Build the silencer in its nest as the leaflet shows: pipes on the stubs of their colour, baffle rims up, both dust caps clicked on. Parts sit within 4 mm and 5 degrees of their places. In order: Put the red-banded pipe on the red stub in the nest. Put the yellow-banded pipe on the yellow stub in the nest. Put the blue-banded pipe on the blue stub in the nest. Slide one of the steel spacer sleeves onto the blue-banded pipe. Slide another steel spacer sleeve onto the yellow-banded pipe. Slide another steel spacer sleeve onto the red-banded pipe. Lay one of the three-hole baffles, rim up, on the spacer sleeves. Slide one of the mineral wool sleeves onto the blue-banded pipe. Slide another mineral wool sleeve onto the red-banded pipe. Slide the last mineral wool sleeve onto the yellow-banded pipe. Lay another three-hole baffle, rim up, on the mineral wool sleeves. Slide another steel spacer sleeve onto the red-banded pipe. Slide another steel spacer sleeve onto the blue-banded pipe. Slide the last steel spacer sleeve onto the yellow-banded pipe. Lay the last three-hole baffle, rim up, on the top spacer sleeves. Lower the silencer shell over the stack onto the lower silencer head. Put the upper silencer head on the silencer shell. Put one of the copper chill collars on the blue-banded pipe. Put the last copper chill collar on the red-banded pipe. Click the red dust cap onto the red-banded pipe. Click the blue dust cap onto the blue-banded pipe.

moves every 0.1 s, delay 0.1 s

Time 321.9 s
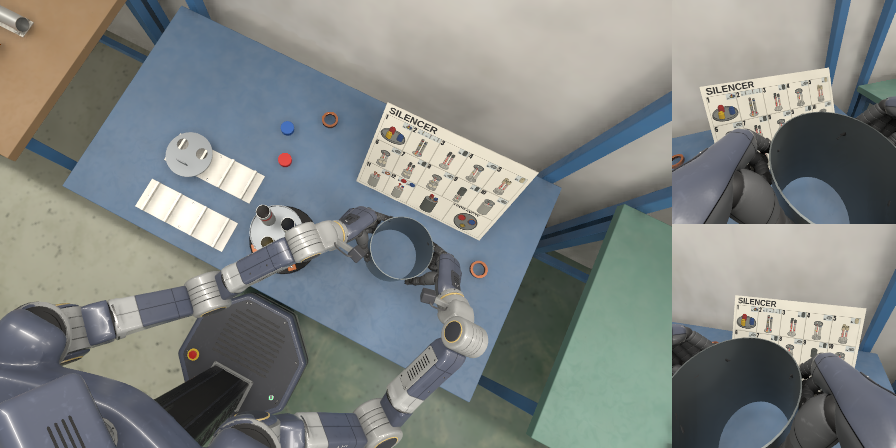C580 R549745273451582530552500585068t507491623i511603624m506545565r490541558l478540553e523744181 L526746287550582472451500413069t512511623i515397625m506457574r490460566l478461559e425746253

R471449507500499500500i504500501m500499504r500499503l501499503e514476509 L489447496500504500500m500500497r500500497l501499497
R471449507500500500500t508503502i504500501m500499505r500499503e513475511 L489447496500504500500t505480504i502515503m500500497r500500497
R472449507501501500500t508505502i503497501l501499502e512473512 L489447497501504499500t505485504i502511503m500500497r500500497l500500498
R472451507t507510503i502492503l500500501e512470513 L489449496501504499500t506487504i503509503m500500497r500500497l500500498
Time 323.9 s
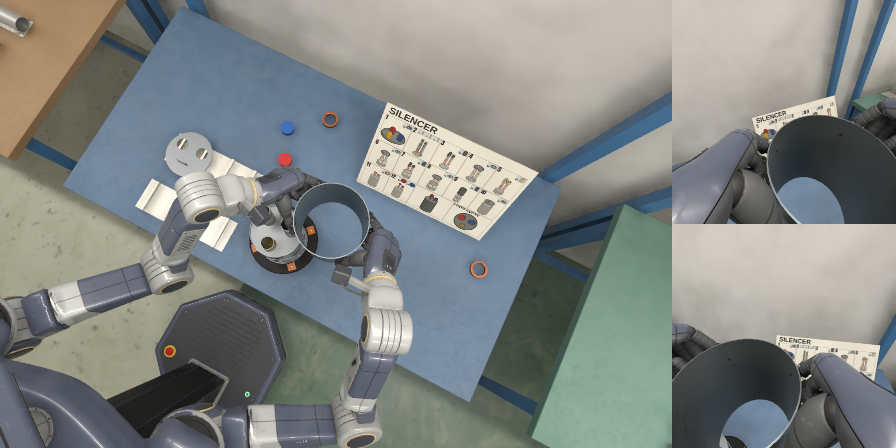C580 R505703281453582533558500582068t508492623i513605624m506543566r490541561l478540556e506720191 L484703296548582468444500417070t506511622i512397624m506455564r490458557l479459552e405724266

Rt506516503i502486504m500501499l501501498 Lt508495502i503502501m500501503r500501503l500501502 B490528500
Rt507513503i503490503m500501498r500500497l501501498 Lt509490504i503507503m500501504l500501502 B495514500
Rt507510503i503494502m500501498r500501497l500501498 Lt508484505i502514504m500501502r500500501
Rt507508503i503496502l500500498 Lt508486504i502512503m501500500r500499498l500499499
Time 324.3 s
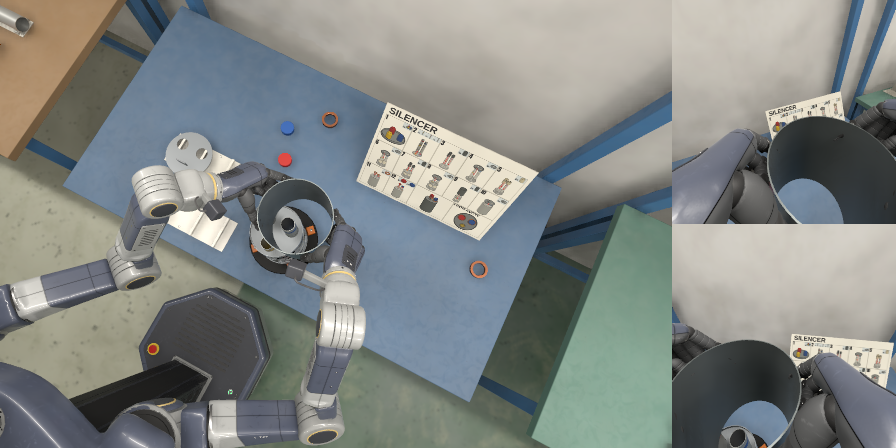C580 R491703282454582533559500581067t508491623i512602624m506544565r490542560l479541554e492721192 L470703297548581467444500417070t506511622i513396624m506456565r490459559l478460554e391724267

Rt507507502i503498501m500500501r500500499l500500499 Lt508484505i502513504m500499499l501499498
Rt507506503i503499501m500499503r500499501l500499501 Lt508481505i503515504m500499498r500499498
Rt508505502i503499501m500499504r500499503l500499502 Lt508480505i503516504r500499498l500499498
Ri503499501m500499504r500499503l501499503
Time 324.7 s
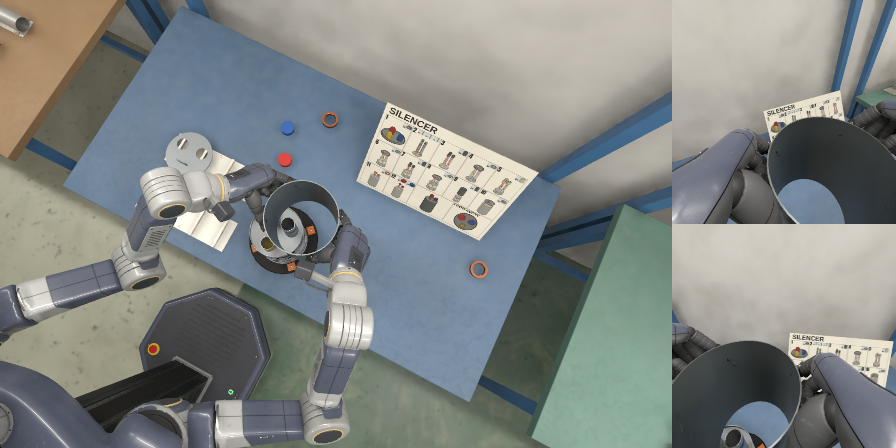C580 R494704282453582533558501581069t507491623i513604624m506545565r490542558l478541553e492721192 L473704297547582468444499417070t506511622i512398625m506455564r490458558l479459552e392724267

Rt507506502i502496501m500499504r500500503
Rt507511503i502492502m500500502r500500501
Rt507514503i502489503m500501500r500501498l500501498
Rt507510503i501492503m500501498
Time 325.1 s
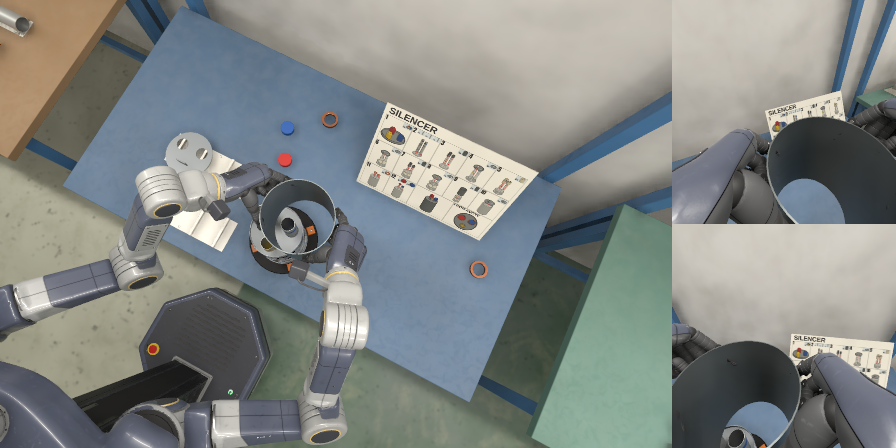C580 R493703282453582533558500581068t508491623i514604624m506544566r490541561l479540556e492721192 L472704297547582468444499417069t505511622i512398625m506455564r490457556l478458551e391724267

R483496504500499499500t507508503i501495502m500500499r500500497 L497495492501503499500
R474496505500501499500t508506502i502496501m500499500r499500499 L488494494501505499500
R463496507500503499500t508506502i502497501m500499502r500500501 L479494498500506499500
R454496509500505499500t508511503i502493502l500500501 L471494502500508500500
